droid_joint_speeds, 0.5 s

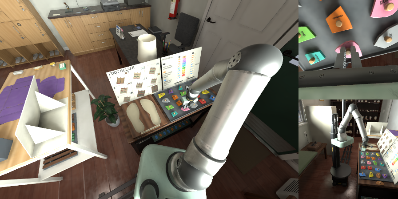R joints 18 35 13 120 -17 27 -15, 474 -53 45, 0 0 -100, 39 -92 0, 11. Torso joints 492. Base. Head 10 54. Camera 5 162 734, 58 10 -81, 17 -99 0

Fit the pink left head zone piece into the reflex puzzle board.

[-0.29, -0.22, 0.14, 0.05, 0.05, 0.18, 0.37, 1.00, -0.002, 0.000, 0.000, 0.000, 0.00, 0.00]
